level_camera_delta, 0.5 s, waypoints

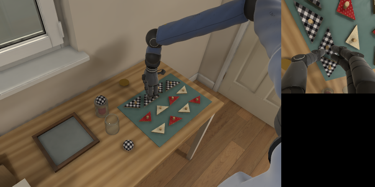R 99 872 830, 1 100 0, 35 -1 -94, 18, tips 0 -21 176, 15 19 178, -15 19 178. Camera 1691, 4 72 69, 100 -6 0

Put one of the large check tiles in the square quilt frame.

R495512495500429501501t500500500i500501500m500501500
